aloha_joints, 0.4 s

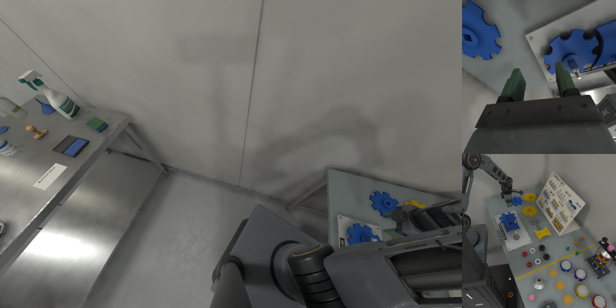R joints 39 31 112 0 37 47, 390 -262 965, 0 1 -100, -100 -8 0, 55. Torso joints 588. Base. Camera -4 204 1600, 43 28 -86, 55 -84 0
[0.672, 0.543, 1.956, 0.007, 0.651, 0.817, 0.59, 0.588, 0.000, 0.000, 0.000]

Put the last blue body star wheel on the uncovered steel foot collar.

[0.603, 0.800, 1.543, 0.002, 0.802, 1.172, 0.59, 0.588, 0.000, 0.000, 0.000]
